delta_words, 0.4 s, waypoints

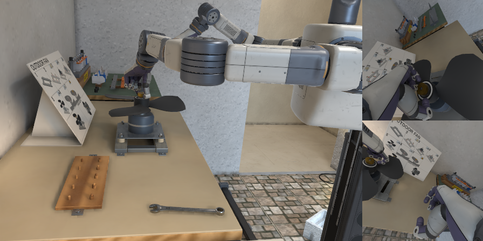R 2 158 1283, 0 100 0, -100 0 9, 24, tips 17 20 106, 16 73 108, 6 44 74, -10 40 66, -22 39 60. L -124 259 1047, -1 100 2, 52 2 -85, 29, tips 17 -16 107, 16 -77 108, 7 -43 72, -10 -40 62, -21 -40 57. Base. Camera 414, 2 31 95, 100 -6 0

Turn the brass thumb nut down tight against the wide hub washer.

R up 1 near 1t500500500i500500500m500500499r500500499l500500500 L up 50 near 20 ccw 1 open 1t499499500i500500500m500500501r500500503l500500502 B500500500
